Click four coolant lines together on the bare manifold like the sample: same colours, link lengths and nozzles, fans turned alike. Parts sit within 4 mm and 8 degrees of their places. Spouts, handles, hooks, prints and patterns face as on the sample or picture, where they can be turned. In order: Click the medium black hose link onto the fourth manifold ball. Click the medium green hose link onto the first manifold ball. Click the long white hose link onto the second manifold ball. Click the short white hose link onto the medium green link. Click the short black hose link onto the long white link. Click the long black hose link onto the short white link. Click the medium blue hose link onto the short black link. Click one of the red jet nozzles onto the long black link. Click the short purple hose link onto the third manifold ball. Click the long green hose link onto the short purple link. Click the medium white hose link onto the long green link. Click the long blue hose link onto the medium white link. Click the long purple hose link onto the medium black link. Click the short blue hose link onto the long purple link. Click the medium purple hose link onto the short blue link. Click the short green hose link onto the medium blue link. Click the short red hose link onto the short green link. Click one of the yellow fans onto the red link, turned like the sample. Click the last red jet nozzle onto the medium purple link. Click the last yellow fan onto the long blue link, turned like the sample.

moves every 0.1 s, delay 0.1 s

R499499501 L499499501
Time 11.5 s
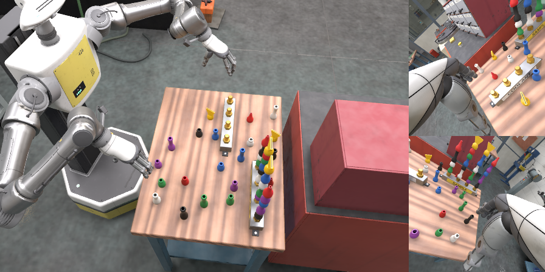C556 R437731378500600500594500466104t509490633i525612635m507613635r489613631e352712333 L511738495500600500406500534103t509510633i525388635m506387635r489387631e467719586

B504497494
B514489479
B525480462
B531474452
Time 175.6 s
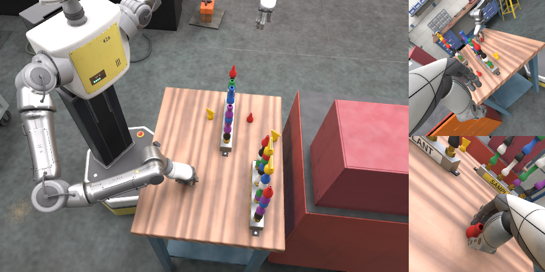C556 R477792391500600500600500497024t515530634i526570635m507570635r489544567e373738353 L561723552500600500529500596042t514479634i526420635m506420635r489457571e490663597

R499461500t501511498r500501497
R499452500e507480492
R500446503t501512498i499493499r500501497
R502445506t501513497m500494498r500501497
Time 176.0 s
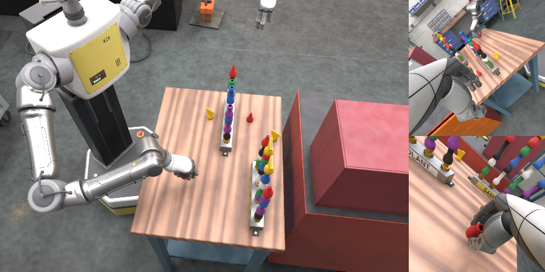C556 R477775391500600500600500497024t515529634i526570635m507569635r489545564e375731350 L561723552500600500529500596042t514479634i526420635m506420635r489457571e490663597

R507445513t501515496i499492498
R511448520t501515496m500493498r500501498
R515451526t501513497m500494498r500501499e539479506
R517455530t501513497i499493498
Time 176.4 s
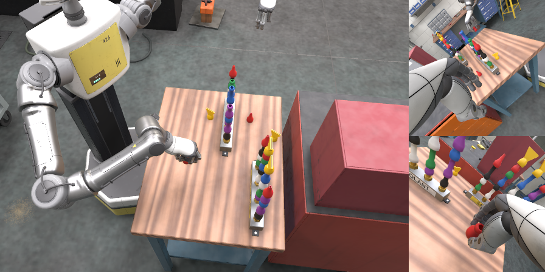C556 R481753397500600500600500497024t515530634i526570636m507569635r489546561e384720348 L561723552500600500529500596042t514479634i526420635m506420635r489457571e490663597

R519458534t501511497i499494498m499495498
R520460536t501511497
R521463538t501511497
R522466539t501511498e545480524
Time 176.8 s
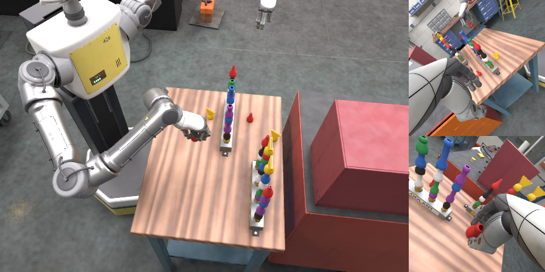C556 R489736412500600500600500497024t515529634i526570635m506569635r489546560e401711353 L561723552500600500529500596042t514479634i526420635m506420635r489457571e489663597

R523468541t501511498m500496499e544480527
R524469542t501511498e544479532
R524471543t501511497i499494499
R524474543t501511497
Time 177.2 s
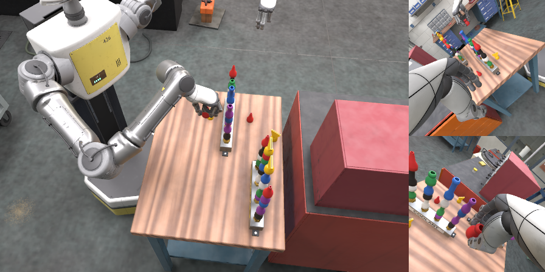C556 R500723429499600500600501497024t515529635i526570635m506569635r489546560e420702364 L561723552500600500529500596042t514479634i526420635m506420635r489457571e489663597

R524477544
R525478545t501512497i499493498m500495498e534481542
R526481546t501514497i499492498m500494498e532484544
R527486547t501515496i498491497m500493497e530486547
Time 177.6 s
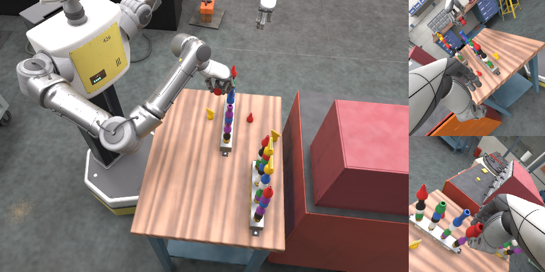C556 R511714448499600500600501497024t515530634i526570636m506569636r489546560e435692379 L561723552500600500529500596042t514479634i526420635m506420635r489457571e489662597

R527494547t501515496
R526501546t501515496
R519515535t501515496i499492498
R512526522t501515496m500494498
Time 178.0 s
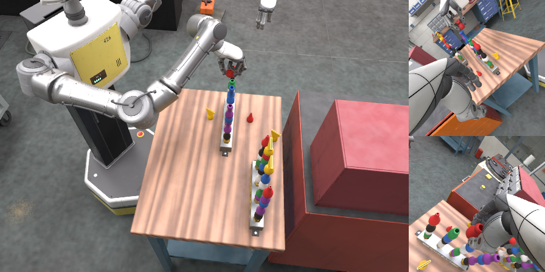C556 R523713467499600499600501497023t515530634i525570635m507569635r489546560e446686398 L562723552500600500529500596042t514479634i526420635m506420635r489457571e489662596

R505528508t501515496
R501522501t501515496e501517504
R498511499t501513497i499493498m500495498e500514501
Rt500511497i499494498m500496498e500507501
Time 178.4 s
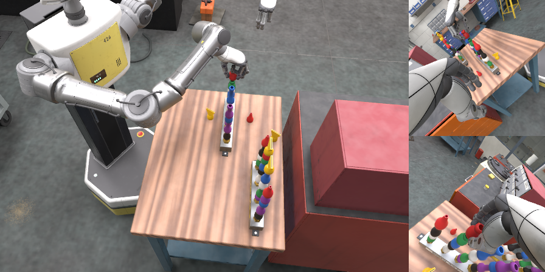C556 R525723471500600500600500497023t515530634i526570636m507569635r489546560e448691403 L562723551500600500529500596042t514479634i526420635m506420635r489457571e489662596

R498500501t500511497
R499499500t500511497
Rt500511498
Rt500511498
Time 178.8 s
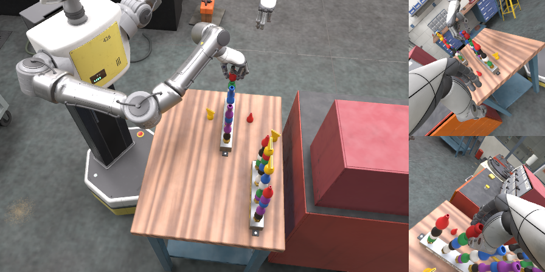C556 R525724471500600500600500497024t515530634i526570635m507569635r489546560e448693403 L561723552500600500529500596042t514479634i526420635m506420635r489457571e489662597

Rt501511498
R498498499t501511497m500496499
Rt501511497
R498499499t501511497
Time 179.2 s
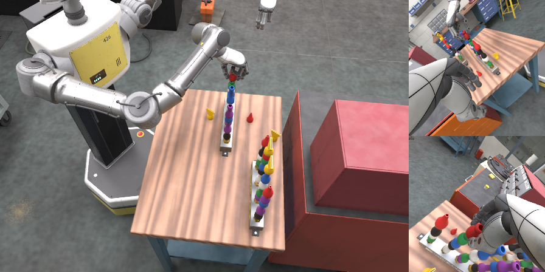C556 R525724471500600500600500497024t515530634i526570635m507570635r489546560e448693403 L561723552500600500529500596042t514479634i526420635m506420635r489457571e489662597

Rt501511498
Rt500511498
R498501500501501500500t501517495i498490497m500492497r500500501
R497504500501501499500t502525491i498487496m499489495
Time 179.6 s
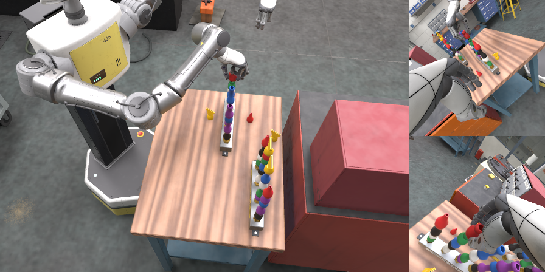C556 R525724470500600500600500497024t515530635i526570635m507570635r489546560e448693403 L561723552500600500529500596042t514479634i526420635m506420635r489457571e489662597

R497507500501500499500t502526491i498486496
R497509500t502525492m499488496r500500499
R498512500t502525492
R498516500t502525492m500489496
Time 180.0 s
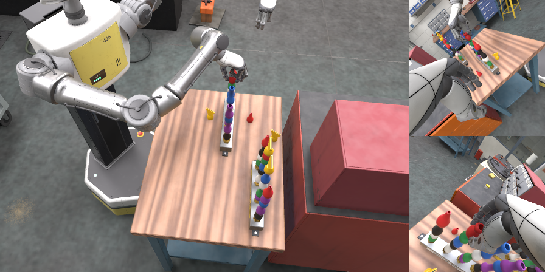C556 R525728471501600501600499496022t515531634i526570635m506569635r489546561e447695402 L561723552500600500529500596042t514479634i526420635m506420635r489457571e489662597

R498517500t502525492
R498517499t502527491i497485495m500489495
R499514499t503530489i497484495m500487495
R500504500t504532487i497482494m500485494
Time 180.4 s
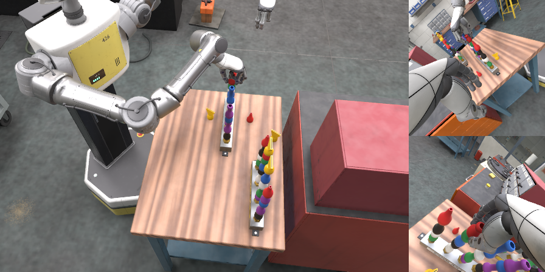C556 R524730471502600501600498496021t515532634i526570635m506569634r489546560e447697402 L561723552500600500529500596042t514479634i526420635m506420635r489457571e490662597

R499499500t504534486i497481494m500484494
Rt504534487
Rt504534486
Rt504534486
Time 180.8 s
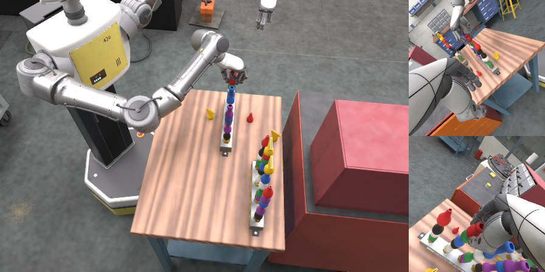C556 R525730471501600501600499496021t515531634i527569636m506568635r489546560e447696402 L562723552500600500529500596042t514479634i526420635m506420635r489457571e490662597

Rt504534486
R499500500t504534486
R499498500t504534486
Rt502518495i498490497m500492497
